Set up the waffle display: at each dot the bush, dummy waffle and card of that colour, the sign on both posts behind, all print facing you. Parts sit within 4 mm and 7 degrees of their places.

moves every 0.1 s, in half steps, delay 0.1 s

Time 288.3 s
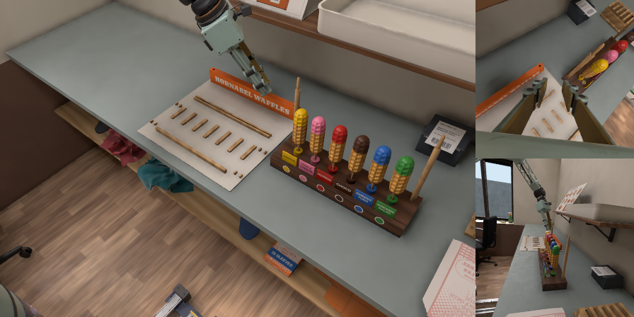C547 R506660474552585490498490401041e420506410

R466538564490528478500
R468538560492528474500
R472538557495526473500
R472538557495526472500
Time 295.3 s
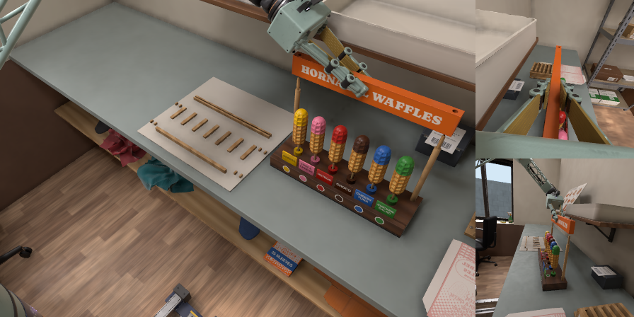C547 R563629425567549444436500423021e444516402

hold
R500506500
R500512500
R500514500
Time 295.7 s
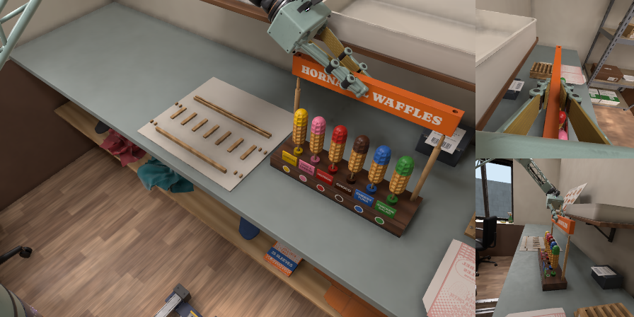C547 R563630425567550444436500423021e445517402

R500512500
R500512500
R500512500
R500508500
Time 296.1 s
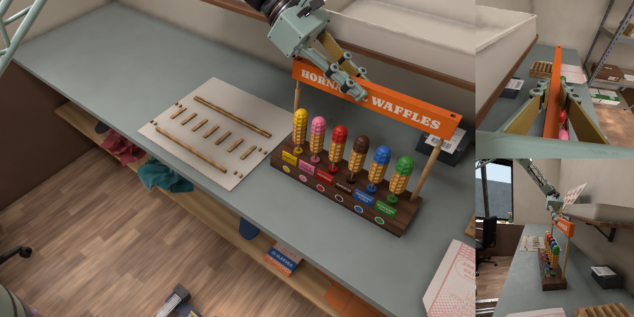C547 R563633425567550444436500423021e445518403

hold
hold
hold
hold
